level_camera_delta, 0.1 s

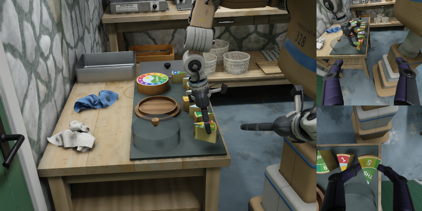R 139 608 970, 20 98 -1, -3 0 -100, 35, tips 0 -26 145, 0 26 146. L 269 459 724, -10 51 85, 99 4 10, 126, tips 0 75 146, 0 -74 147. Base. Camera 707, -2 47 88, 100 4 0

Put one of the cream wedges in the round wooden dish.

R489461519500485499485t500506499i500490498 L500500500 B500500500
